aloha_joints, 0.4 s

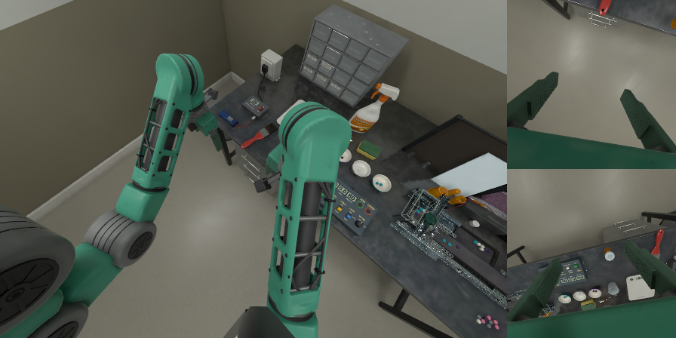R joints -38 -5 92 29 111 159 149, 396 75 327, 0 0 -100, 0 100 0, 104. L joints 22 -43 92 69 106 164 84, 359 381 270, 0 0 -100, 0 -100 0, 104. Torso joints 342. Base. Camera 240 40 779, 26 26 -93, 70 -71 0
[0.380, -0.745, 1.599, 1.206, 1.847, 2.860, 1.467, 1.00, -0.663, -0.086, 1.614, 0.507, 1.931, 2.770, 2.593, 1.00, 0.342, 0.000, 0.000, 0.000]

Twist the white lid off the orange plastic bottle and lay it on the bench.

[0.378, -0.747, 1.597, 1.209, 1.847, 2.860, 1.469, 1.00, -0.661, -0.090, 1.617, 0.509, 1.930, 2.770, 2.592, 1.00, 0.342, 0.004, 0.024, 0.000]
